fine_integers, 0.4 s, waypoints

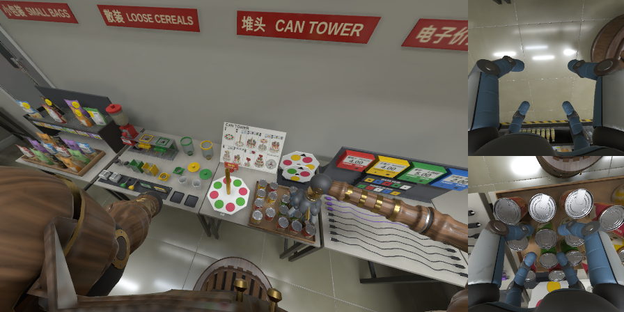R 496 -246 107, 0 0 -100, 80 60 0, 73, tips 0 -47 179, 46 0 179, 0 46 179, -46 0 179. L 79 782 27, 0 0 -100, 64 -77 0, 120, tips 0 70 179, 69 0 179, 0 -69 179, -69 0 179. Base. Camera 110 19 934, 63 15 -76, 23 -97 0
49579,-24572,10663,-14011,-28081,31,7320,0,-4651,17891,4602,-21,17879,19,4629,17917,-4589,37,17889,7946,78164,2683,29498,10736,-53,12003,0,7019,17912,6944,1,17904,0,-6944,17905,-6942,2,17904,0,0,0

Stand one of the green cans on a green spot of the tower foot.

49579,-24557,10278,-14019,-28086,31,6481,0,-4051,17891,4052,-21,17879,18,3979,17917,-4040,37,17889,7923,78173,2718,29496,10735,-51,12062,0,7004,17911,6983,1,17907,0,-6979,17908,-6980,2,17907,22,6,0
